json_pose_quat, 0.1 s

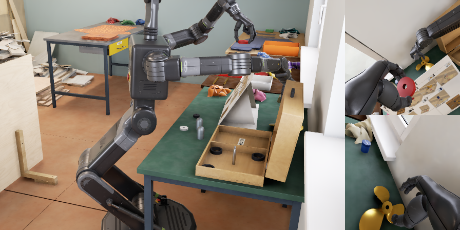R 693 -59 939, 0 0 -100, 97 25 0, 61, tips 15 9 124, 24 85 126, 6 85 125, -10 40 66, -22 40 60. L 493 124 1211, -1 -1 -100, -89 46 0, 45, tips 15 -17 124, 24 -77 125, 6 -76 125, -10 -43 56, -22 -42 50. Base. Camera -137 -1770 1556, 13 92 -36, 99 -14 2
{"right": {"position": [0.693, -0.059, 0.939], "rotation": [0.001, -0.612, -0.791, 0.000], "gripper": 0.061, "thumb": [0.015, 0.009, 0.124], "index": [0.024, 0.085, 0.126], "middle": [0.006, 0.085, 0.125], "ring": [-0.010, 0.040, 0.066], "little": [-0.022, 0.040, 0.060]}, "left": {"position": [0.493, 0.124, 1.211], "rotation": [0.004, 0.522, -0.853, 0.001], "gripper": 0.045, "thumb": [0.015, -0.017, 0.124], "index": [0.024, -0.077, 0.125], "middle": [0.006, -0.076, 0.125], "ring": [-0.010, -0.043, 0.056], "little": [-0.022, -0.042, 0.050]}, "base": [0.000, 0.000, 0.000]}

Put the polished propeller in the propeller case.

{"right": {"position": [0.694, -0.059, 0.915], "rotation": [0.000, -0.616, -0.788, 0.000], "thumb": [0.015, 0.008, 0.124], "index": [0.024, 0.084, 0.126], "little": [-0.021, 0.040, 0.060]}, "left": {"position": [0.493, 0.124, 1.212], "rotation": [0.003, 0.522, -0.853, 0.001], "gripper": 0.030, "thumb": [0.016, -0.031, 0.122], "index": [0.023, -0.068, 0.124], "middle": [0.006, -0.070, 0.124], "ring": [-0.010, -0.044, 0.055]}}
